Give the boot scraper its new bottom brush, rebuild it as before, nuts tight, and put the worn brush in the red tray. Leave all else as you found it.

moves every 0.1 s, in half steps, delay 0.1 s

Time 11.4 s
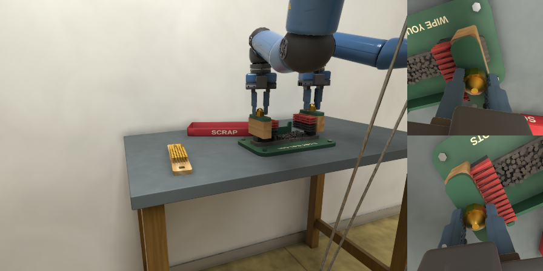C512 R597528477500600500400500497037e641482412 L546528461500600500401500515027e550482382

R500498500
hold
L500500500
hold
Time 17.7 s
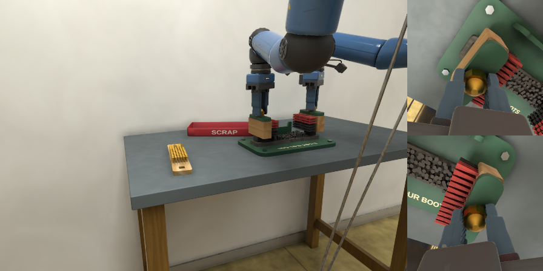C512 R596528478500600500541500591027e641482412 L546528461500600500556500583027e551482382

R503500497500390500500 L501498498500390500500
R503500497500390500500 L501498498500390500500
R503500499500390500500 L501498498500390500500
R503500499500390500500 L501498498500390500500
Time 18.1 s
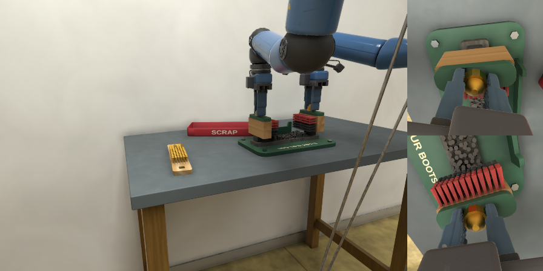C512 R596528478500600500470500595027e641482412 L546528461500600500487500599027e551482382

R503500499500390500500 L501498498500390500500
R503502499500390500500 L501498498500390500500
R503502499500390500500 L501498498500390500500
R503502499500396500500 L501498498500398500500
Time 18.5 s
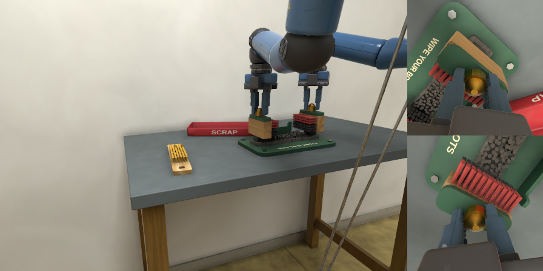C512 R597528477500600500405500532027e641482412 L546528461500600500412500547027e551482382

R502502501500430500500 L501498498500430500500
R502502501500466500510 L501498498500466500510
R502502501500488500500 L501498498500488500500
hold
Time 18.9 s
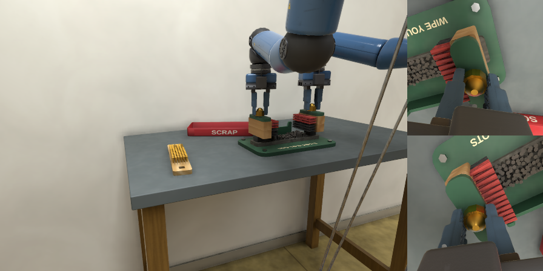C512 R597528477500600500400500498027e641482412 L546528461500600500401500515029e551482382

hold
R500500500
hold
hold
hold
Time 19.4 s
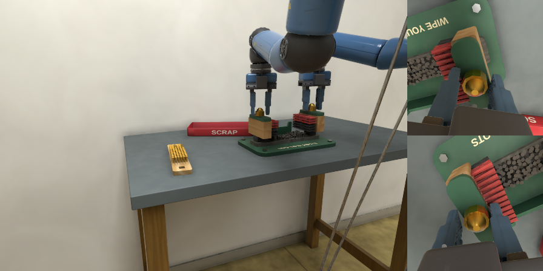C512 R597528477500600500400500498037e641482412 L546528460500600500401500515037e551482382

R500500500500546500500 L500500500500546500500
R500500500500592500500 L500500500500592500500
R500498500500608500500 L500500500500608500500
R500498500500610500500 L500500500500610500500
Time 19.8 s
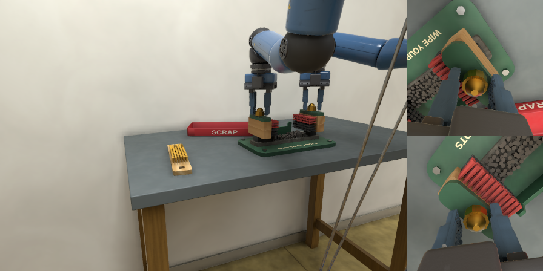C512 R597528477500600500414500550037e641482412 L546528461500600500424500565037e551482382

R500500500500610500500 L500500500500610500500
R500500500500610500500 L500498500500610500500
R501500498500610500500 L501498498500610500500
R501500498500610500500 L501500498500610500500
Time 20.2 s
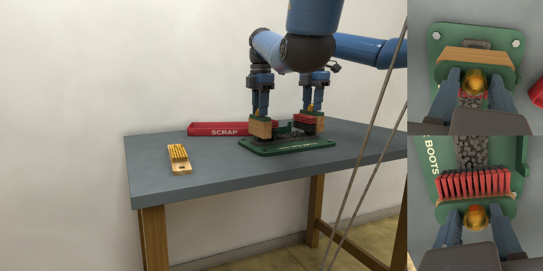C512 R597528477500600500480500598037e641482412 L546528461500600500497500600037e551482382

R500500500500610500500 L500500500500610500500
R500498500500608500500 L500500500500608500500
R500498500500608500500 L500498500500608500500
R500500500500610500500 L500498500500610500500
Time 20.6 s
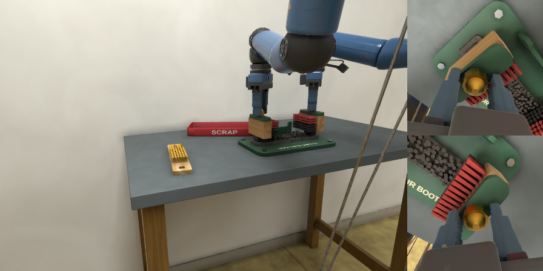C512 R597528477500600500559500581037e641482412 L546528460500600500572500569037e551482381

R500500500500610500500 L500500500500610500500
R500500500500610500500 L500500500500610500500
R500500500500610500500 L500500500500610500500
R500500500500610500500 L500500500500610500500
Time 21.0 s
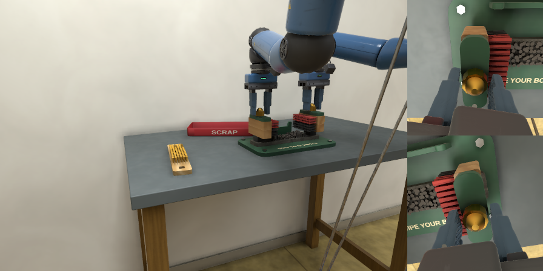C512 R597528477500600500600500510037e641482412 L546528461500600500600500493037e550482382

R500498500500610500500 L500500500499610502500
R501498498500610500500 L500498500499608502500
R501500498500608500500 L501498498500608500500
R500500500500608500500 L501500498500610500500
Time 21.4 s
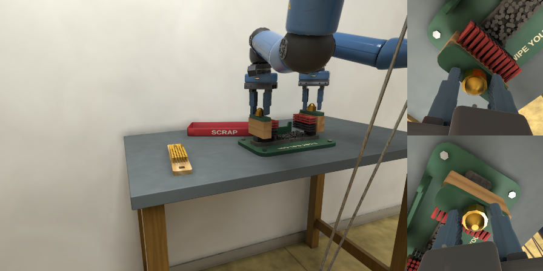C512 R597528477500600500574500433037e641482412 L546528461500600500562500421037e551482382

R500500500500610500500 L500500500500610500500
R500500500500610500500 L500500500500610500500
R500500500500610500500 L500500500500610500500
R500498500500610500500 L500500500500610500500
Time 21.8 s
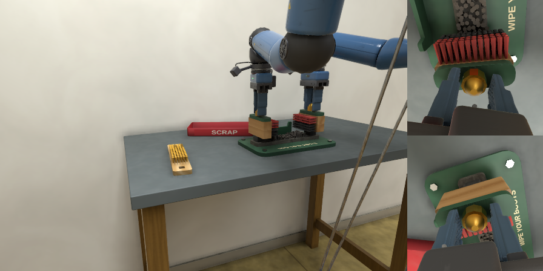C512 R597528477500600499500499400037e641482412 L546528460500600500483500402037e551482382

R500498500500610500500 L500498500500610500500
R500500500501602498479 L500498500500602500479
R500500500501570498500 L500500500500570500500
R501500498500534500500 L500500500500534500500
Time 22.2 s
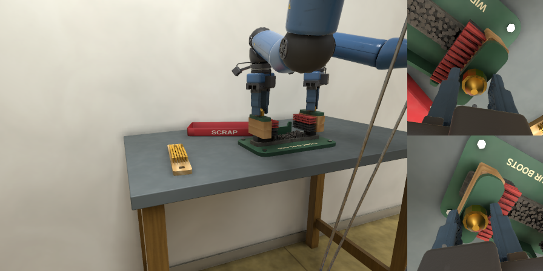C512 R597528478501600499438500422037e641482413 L546528461500600500425500434037e551482382

R501500498502512501500 L500500500500512500500
hold
hold
hold
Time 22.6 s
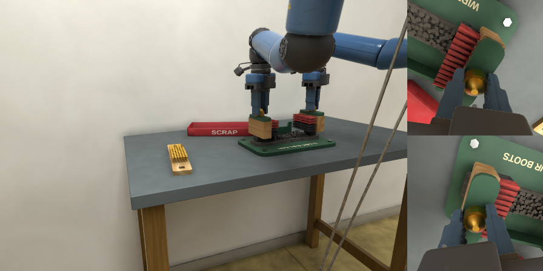C512 R597528477500600500431500428027e641482412 L546528461500600500419500441027e551482382

hold
R500498500500454500500 L501500498500454500500
R500498500500406500500 L501500498500406500500
R500498500500392500500 L501500498500392500500
R498498499500392500500 L501500498500392500500
